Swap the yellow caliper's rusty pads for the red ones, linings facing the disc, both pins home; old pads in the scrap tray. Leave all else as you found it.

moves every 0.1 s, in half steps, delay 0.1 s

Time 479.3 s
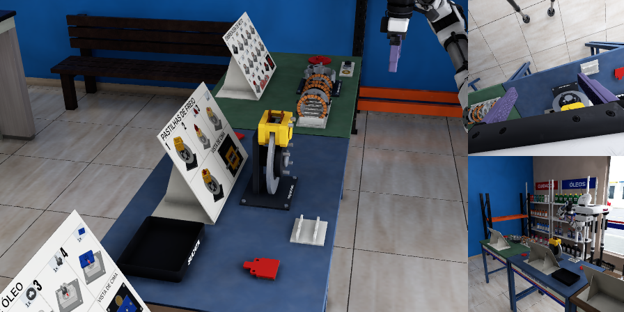C528 R611631634500600501469501405110e662617693

hold
R500494500
R500480500e500482500
R500464500e500464500
R500454500e500454500
R500458500e500458500
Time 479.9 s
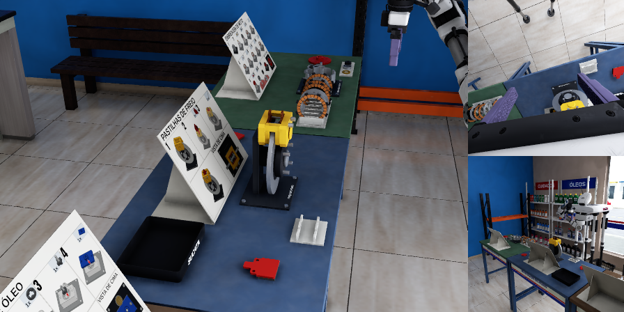C528 R611625634500600501469501405110e662613693

R500470500e502466501
R500486500
hold
hold
hold
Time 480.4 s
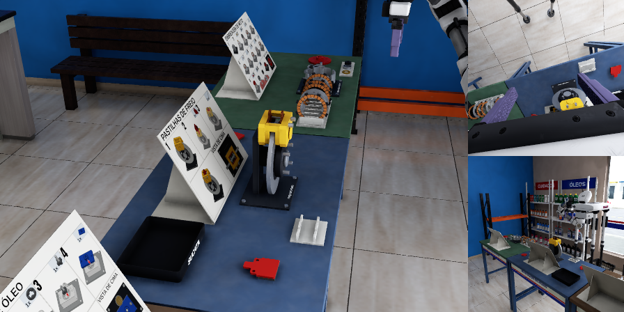C528 R611620634500600501468501405110e663606693

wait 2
B502504500
B505510500
B509517500
B513524500
B516530500
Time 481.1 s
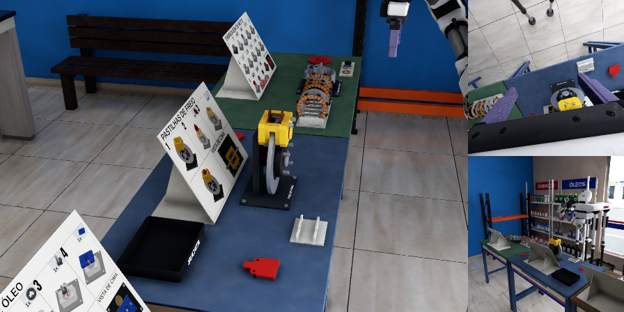C528 R608620631500600501468501405110e660606691

B518534500
B520538500
B522540499
B523542499
B523543500
